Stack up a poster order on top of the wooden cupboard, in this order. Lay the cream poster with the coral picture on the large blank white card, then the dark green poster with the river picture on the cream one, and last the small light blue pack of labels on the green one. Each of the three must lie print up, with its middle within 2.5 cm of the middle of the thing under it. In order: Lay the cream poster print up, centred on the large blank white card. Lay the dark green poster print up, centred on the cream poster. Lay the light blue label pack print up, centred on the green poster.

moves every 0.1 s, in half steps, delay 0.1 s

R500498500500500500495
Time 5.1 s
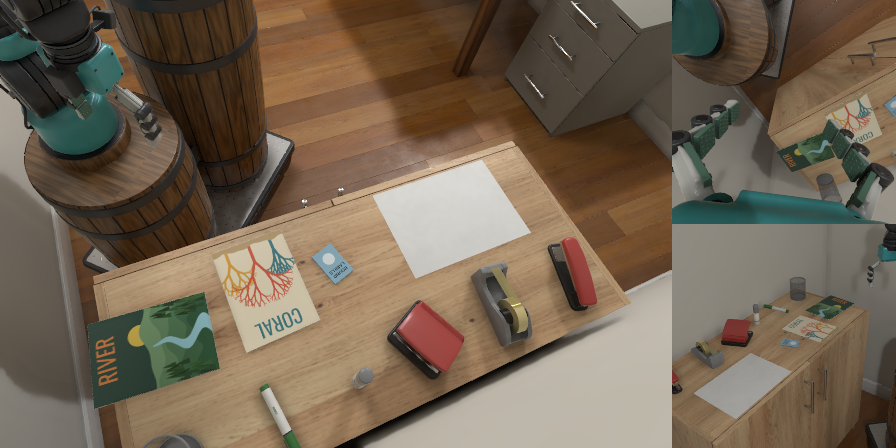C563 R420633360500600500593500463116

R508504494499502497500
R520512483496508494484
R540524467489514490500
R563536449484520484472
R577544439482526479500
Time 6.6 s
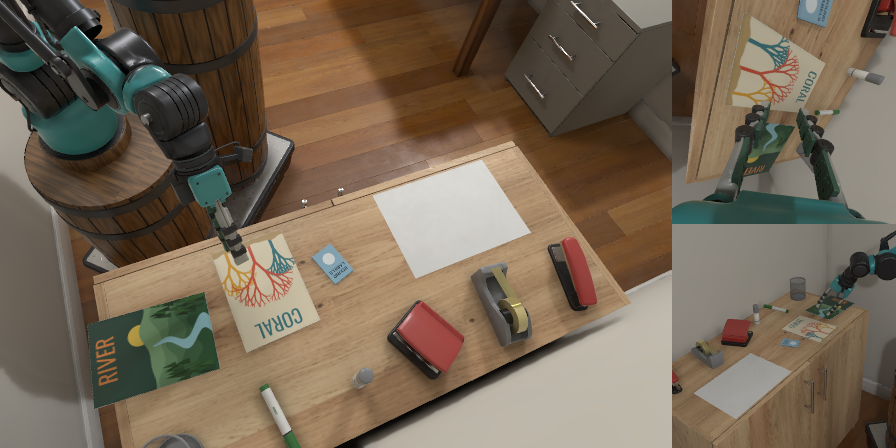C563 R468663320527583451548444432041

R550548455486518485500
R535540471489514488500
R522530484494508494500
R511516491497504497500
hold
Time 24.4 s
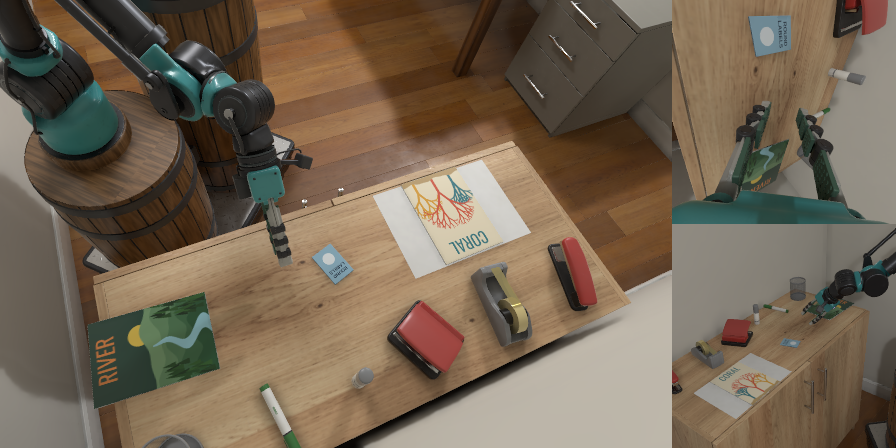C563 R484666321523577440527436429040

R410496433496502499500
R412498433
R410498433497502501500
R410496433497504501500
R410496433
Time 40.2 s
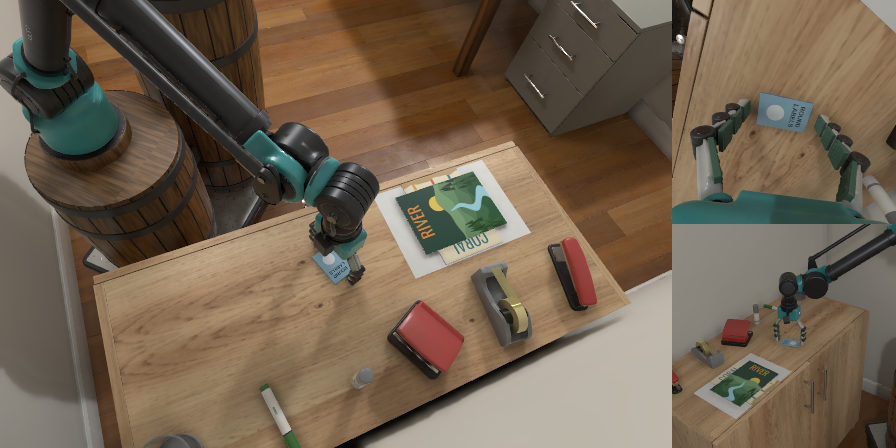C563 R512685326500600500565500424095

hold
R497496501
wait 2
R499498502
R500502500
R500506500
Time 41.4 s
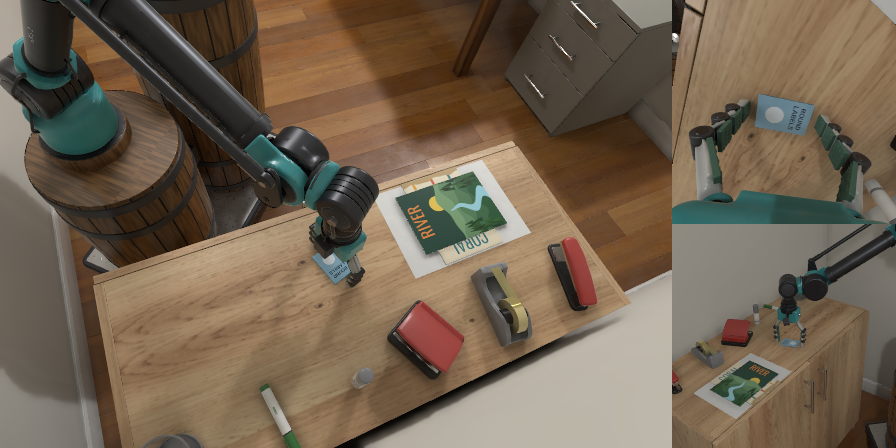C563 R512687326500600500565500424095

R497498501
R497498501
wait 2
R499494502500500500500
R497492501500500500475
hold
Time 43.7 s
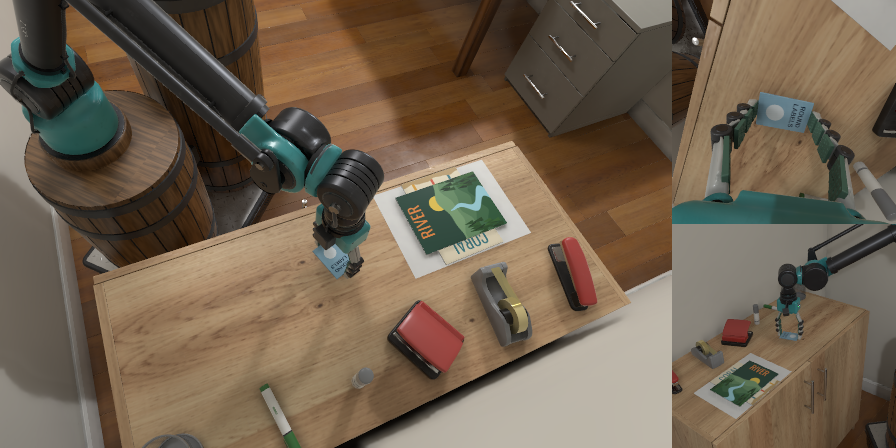C563 R512677326500600500565500424074

hold
R499498502
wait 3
R515498511500502500500
R537498521500506500500
R564498536500510500500
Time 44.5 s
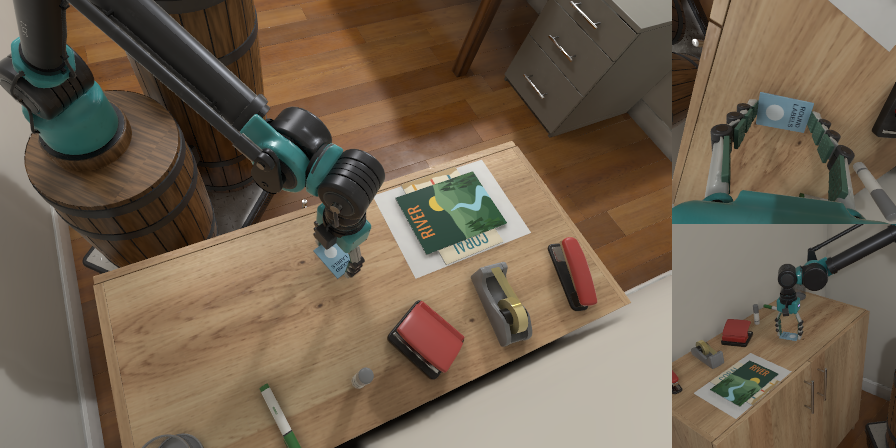C563 R514677327500600500565500424074

R582496546500512500500
R594496552500512500500
R597498551501514498500
R596498553501514498500
R598498553499514497500
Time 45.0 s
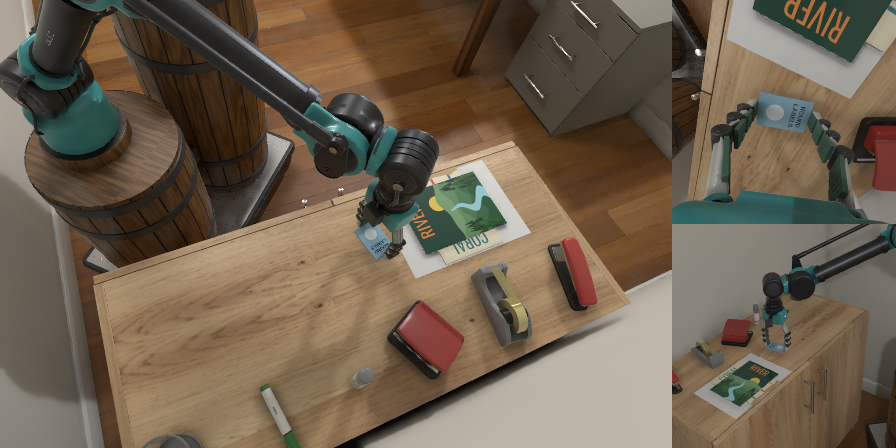C563 R535677338499600500556501417074

R598498553499514497500
R597498551501514498500
R597498551501514498500
R594500552501512498500
R584510546499510497500
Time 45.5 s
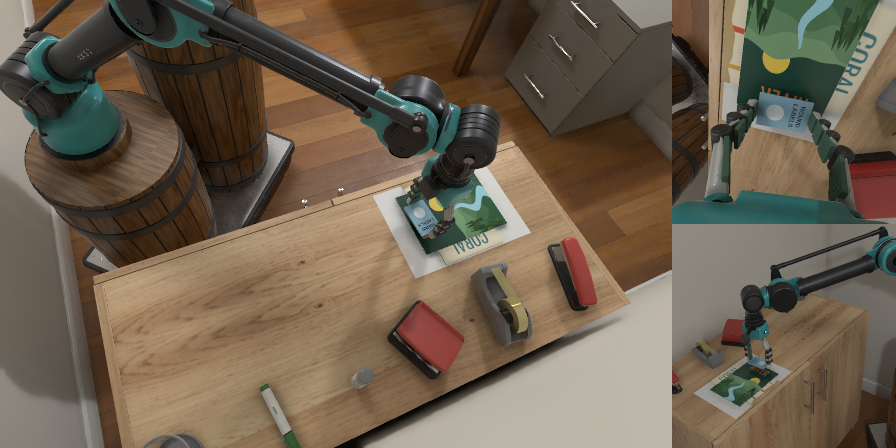C563 R562677352499600500545501411074

R568520537499506497500
R545526523501504498500
R523526512
R509518505501500498500
R501508503501500498518
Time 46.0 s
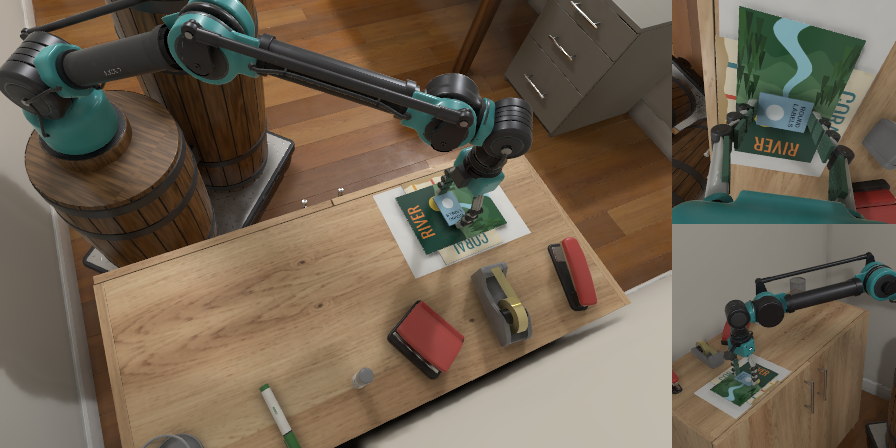C563 R577683360499600500540500408074

R497500501500500500500
R497498501
hold
hold
hold
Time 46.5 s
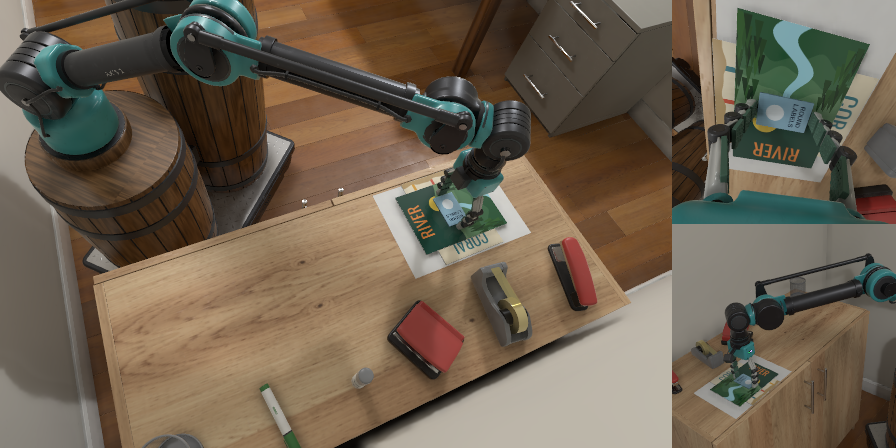C563 R578684360500600500540500408083

hold
hold
R497488501
R496476501
R489460503
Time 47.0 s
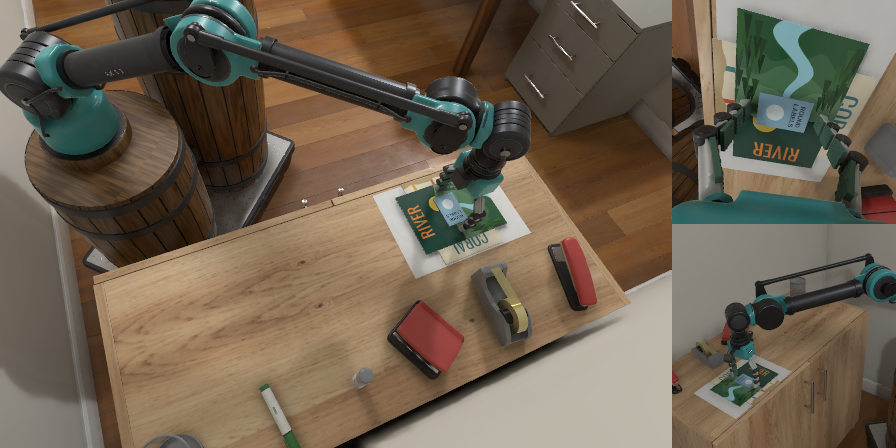C563 R578684360500600500540500408092

R475448506
R449444513
R427448518
R413450522
R410450523
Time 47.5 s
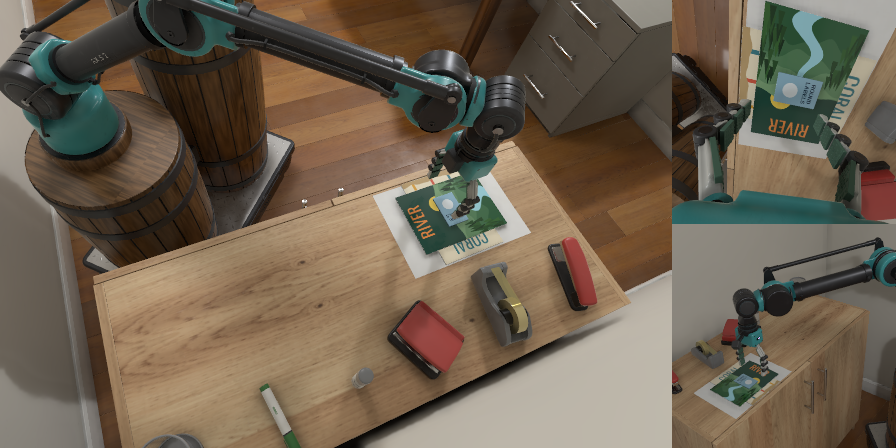C563 R568672363500600500540500408092

R410452523
R415454521
R436464517
R456474511
R479486506
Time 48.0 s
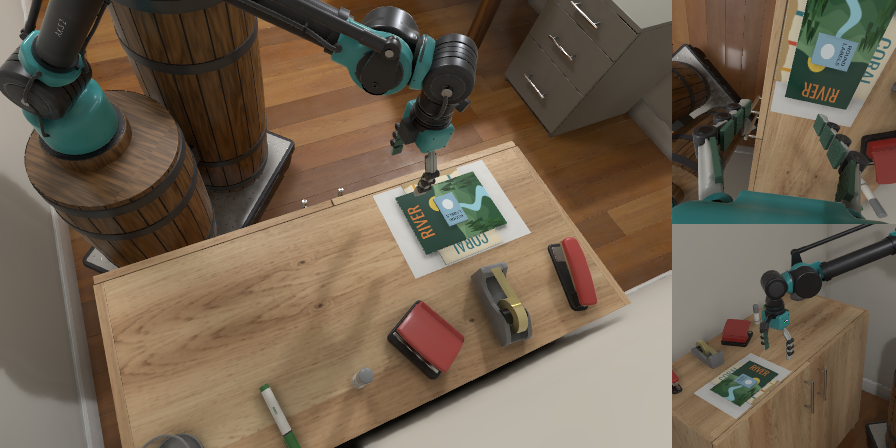C563 R546661368500600500540500408093

hold
R499498502
hold
hold
hold
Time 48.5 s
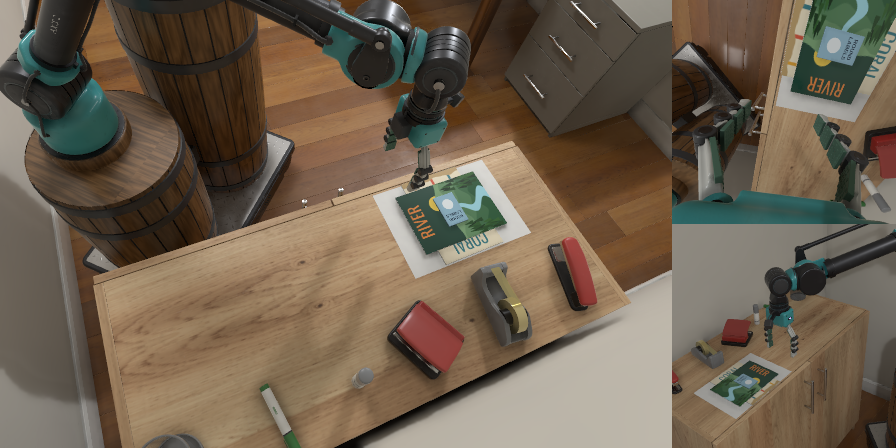C563 R544659368500600500540500408092

hold
hold
hold
hold
hold
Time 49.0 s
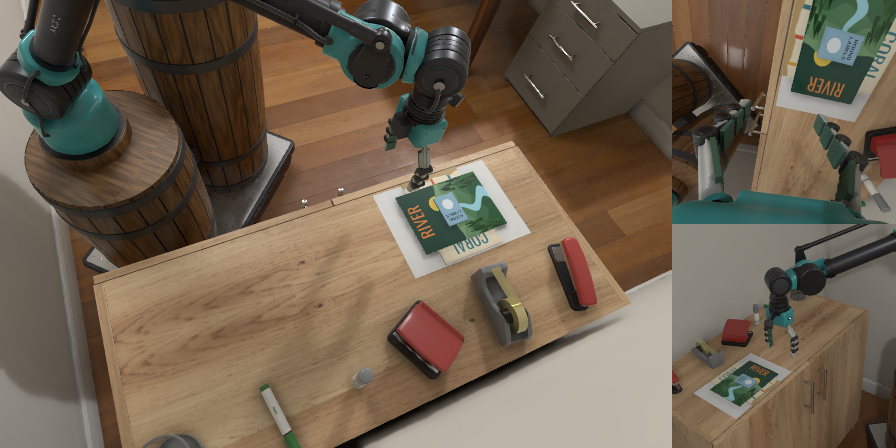C563 R544659368500600500540500408092

hold
hold
hold
hold
hold
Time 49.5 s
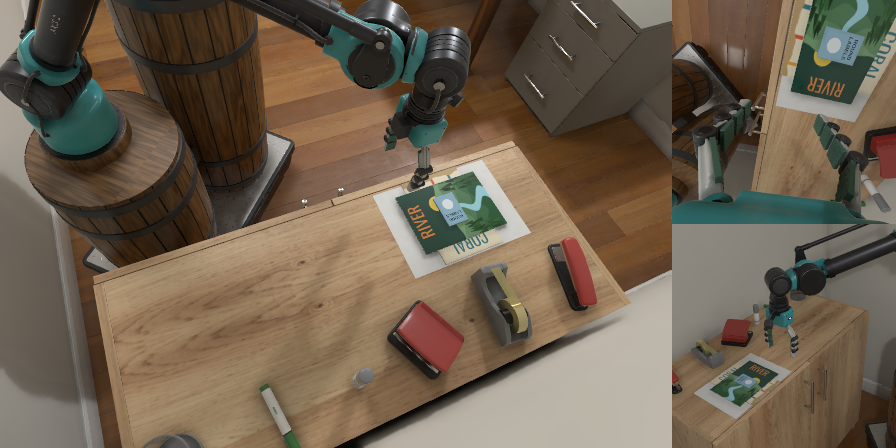C563 R544659368500600500540500408092

done
